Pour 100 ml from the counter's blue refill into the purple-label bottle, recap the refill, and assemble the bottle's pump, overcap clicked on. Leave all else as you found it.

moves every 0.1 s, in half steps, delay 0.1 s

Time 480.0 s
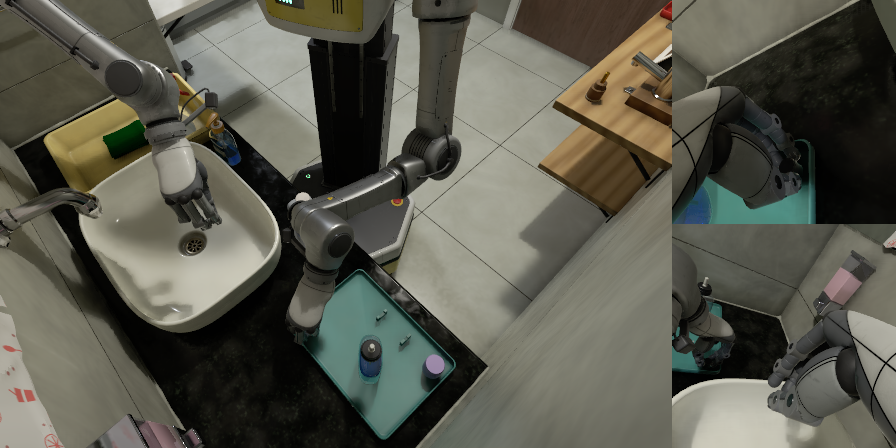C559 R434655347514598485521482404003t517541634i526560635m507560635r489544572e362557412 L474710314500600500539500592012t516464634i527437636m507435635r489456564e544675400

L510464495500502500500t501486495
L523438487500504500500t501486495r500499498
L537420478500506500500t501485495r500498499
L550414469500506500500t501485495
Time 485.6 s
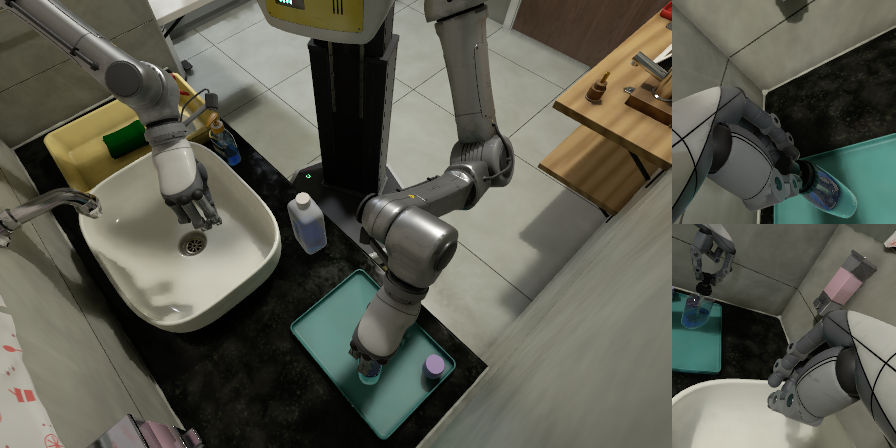C559 R434655347514598485521482404003t517541634i526560635m507560635r489544572e362557412 L506675294500600500551500586015t516466634i526435636m506434634r489453560e565661381

L502488502t498510500i499488499m501488500r500501505
L510480501500492500500t498511500i500488500m501487501r500501506
L526478501500482500500t499509500i500491500m501491501r500501506
L550496501500462500500i500495500r500501505
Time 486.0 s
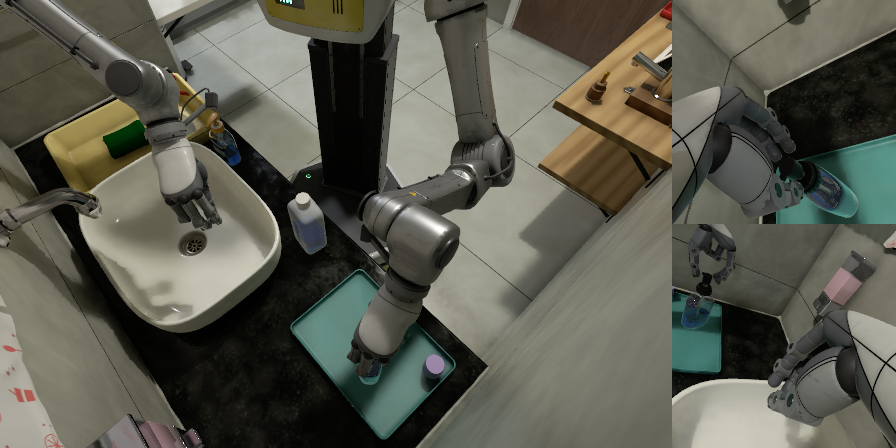C559 R434655347514598485521482404003t517541634i526560635m507560635r489544572e362557412 L507673293500600500548500588039t514476634i526422635m506420635r489455566e565660380

L570524498500444500500i500498500m500499500r500502504
L582548496500434500500
L584560496500430498500
L582566496500430498500
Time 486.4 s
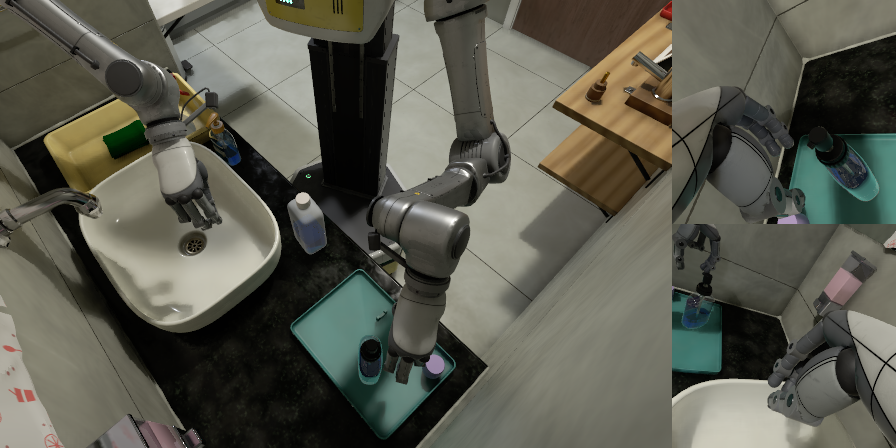C559 R434655347514598485521482404003t517541634i526560635m507560635r489544572e362557412 L522679293499600500510500600045t514480634i526418635m507418635r489457571e564666388

L574564498498434498500
L558554499498446496500
L538538500500462496500
L518520501500480498500
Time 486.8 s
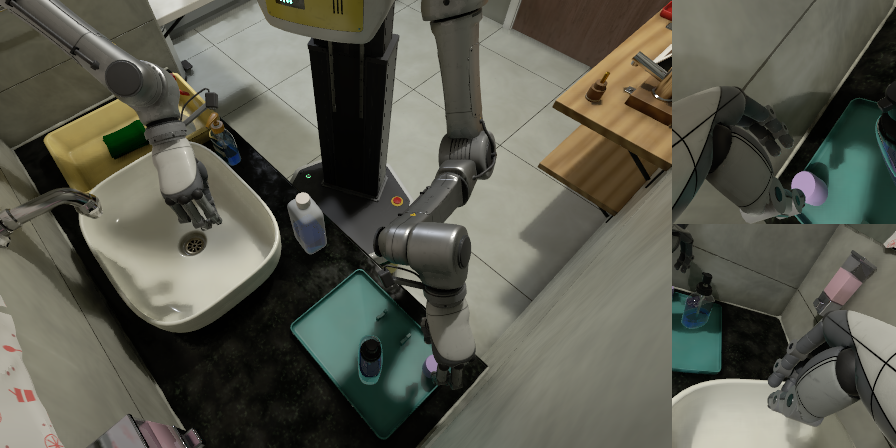C559 R434655347514598485521482404003t517541634i526560635m507560635r489544572e362557412 L536691292499600500468500595045t514480634i526418635m507418635r489457571e560670393

hold
L500500504
hold
L500500502
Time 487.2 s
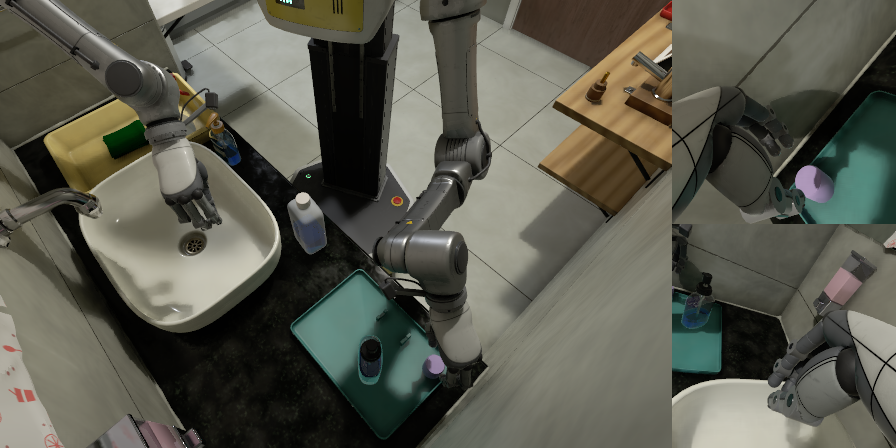C559 R434655347514598485521482404003t517541634i526560635m507560635r489544572e362557412 L538693292500600500462500593045t514480634i526418635m507418635r489457571e559670393

L500508502
L500518502
L500532502e504502506
L500540502
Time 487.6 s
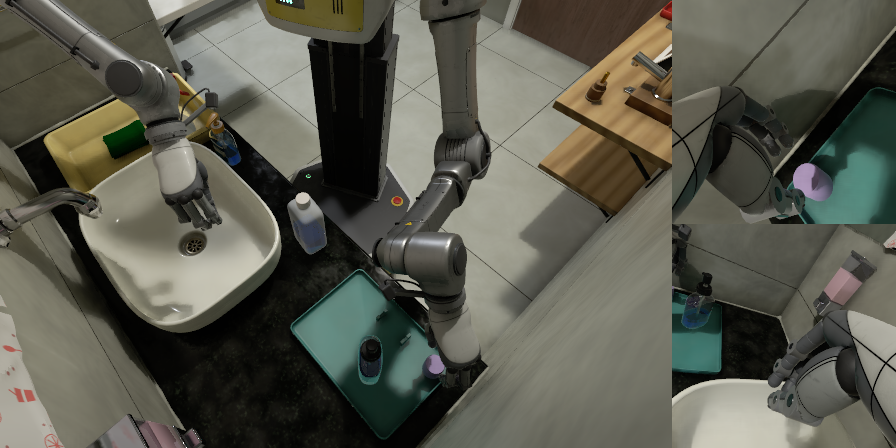C559 R434655347514598485521482404003t517541634i526560635m507560635r489544572e362557412 L538696292500600500462500593045t514480634i526418635m507418635r489457571e559671394

L500544502
L500540502
L500530504
L500518504
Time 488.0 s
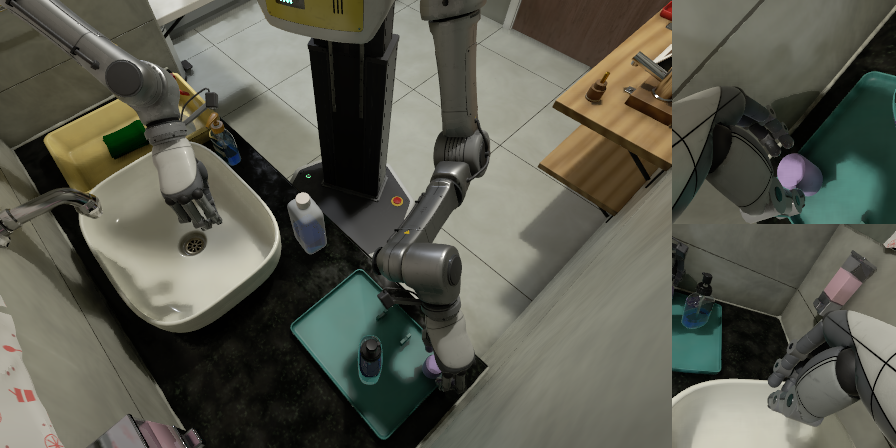C559 R434655347514598485521482404003t517541634i526560635m507560635r489544572e362557412 L538705292500600500462500593045t514480634i526418635m507418635r489457571e559672397

L500508502
hold
hold
hold
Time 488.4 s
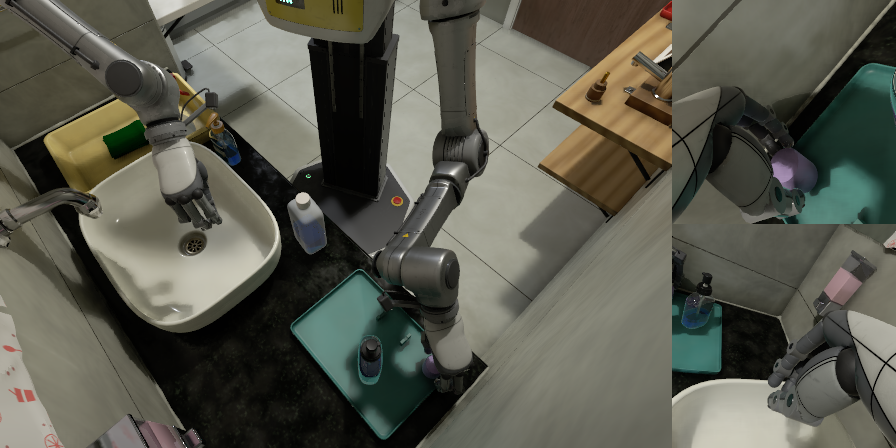C559 R434655347514598485521482404003t517541634i526560635m507560635r489544572e362557412 L538707292500600500462500593045t514480634i526418635m507418635r489457571e559672397

Lt501496500i500504500m500503500
Lt501493500i500507500m500507500
Lt502490500i500510500m500510500
Lt500495500i500502500m500502500
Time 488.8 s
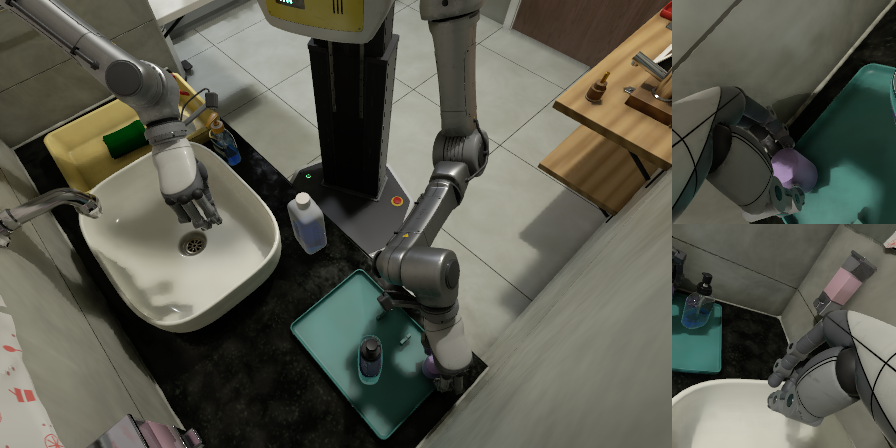C559 R434655347514598485521482404003t517541634i526560635m507560635r489544572e362557412 L538707292500600500462500593039t514477634i526422635m506421635r489457571e559672397

Lt501481495i499508498m500507497r500499498
Lt504464487i498516495m500514494r500500497
Lt505458482i497522493m499519492r500500497
Lt504460483r500500497
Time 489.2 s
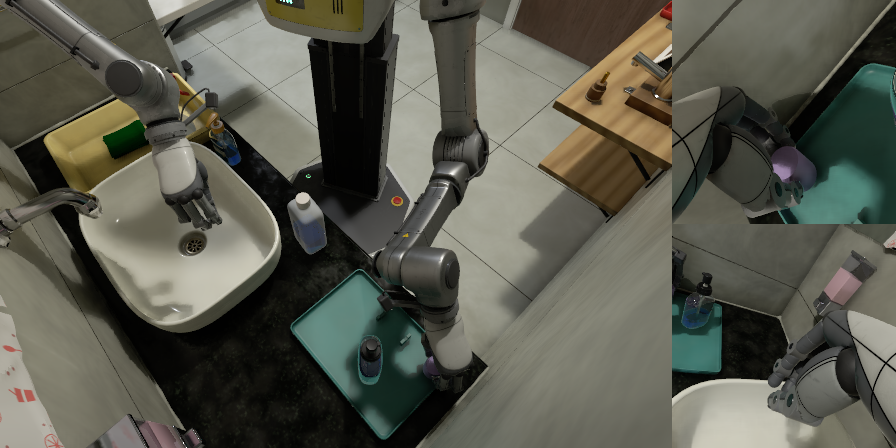C559 R434655347514598485521482404003t517541634i526560635m507560635r489544572e362557412 L538707292500600500462500593031t515472634i526424635m507425635r489456569e559672397

Lt505459482i496525492m499522491r500500497
Lt504460483m500521492r500500497
Lt504462484i497523493m501519493r500499497
Lt503465486i497521494m501517494r500499497
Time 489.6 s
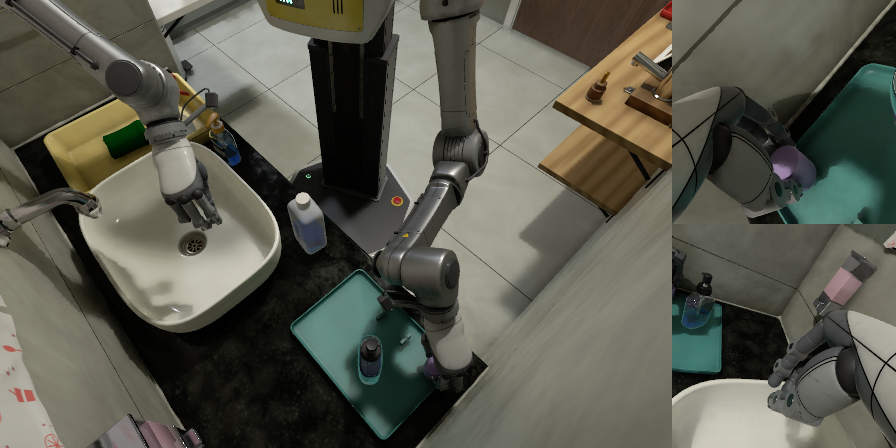C559 R434655347514598485521482404003t517541634i526560635m507560635r489544572e362557412 L538707292500600500462500593030t515471634i526425635m505426634r489456565e559672397

Lt502469489i498517495m501514495r500499497
L500494502t502473491i497516496m500513496r500499497
L500486502t501475492i498515496m500512496
L494466502500506500500t501477493i497514496m500511496r500499499
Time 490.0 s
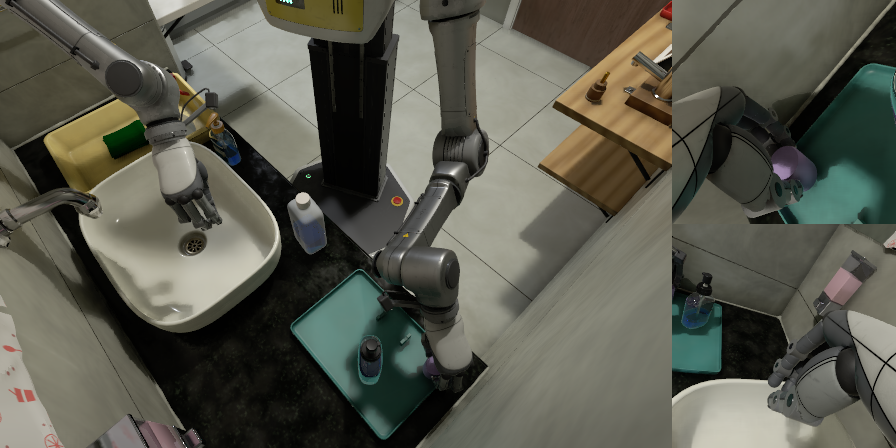C559 R434655347514598485521482404003t517541634i526560635m507560635r489544572e362557412 L538706292500600500462500593030t515472634i526425635m507425635r489455561e559672397

L486442503500512500500t501478493r500499499
L476424503500516500500t501478494i498513497
L464414504500522500500t501475492i498514496
L454408504500524500500t502470490i498516495m499513495e500478462
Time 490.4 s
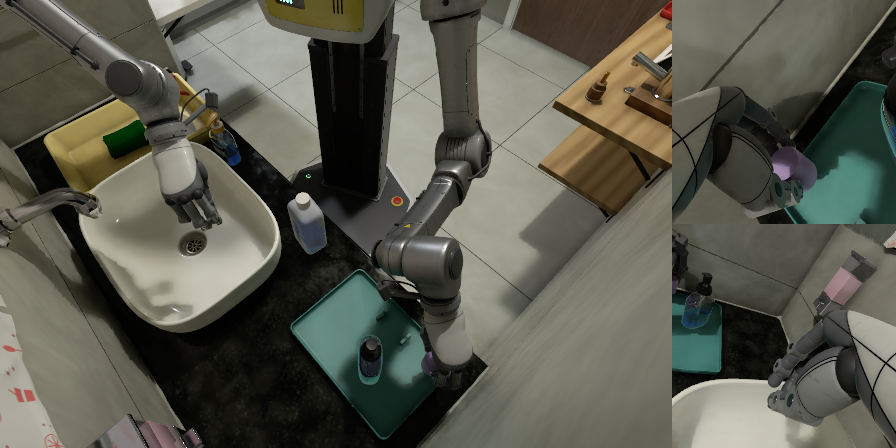C559 R434655347514598485521482404003t517541634i526560635m507560635r489544572e362557412 L534694292500600500471500596031t515473634i526425635m507426635r489454560e560670393

L446410505500524500500t502469489i497517495m499514495e496476456
L442412505500524500500t503468488
L440416505502526500500t503467488i497518495m500515495
L438418505502526500500t503467488
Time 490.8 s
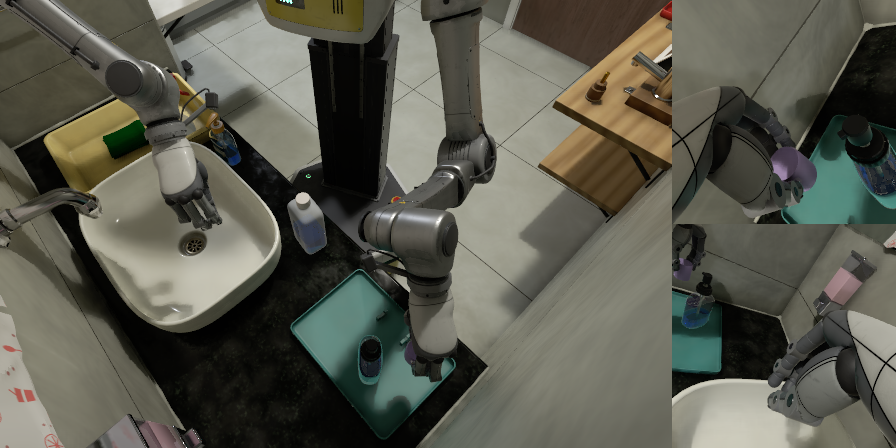C559 R434655347514598485521482404003t517541634i526560635m507560635r489544572e362557412 L523676293500600499488501599030t515472634i526425635m506426635r489454560e558665385

L436420505502524500500t502467488m500515494
L442434503500520500500t502468489
L456454504500516500500t502470489i498517495m500514495
L472474505500510502500t502471490m500513495
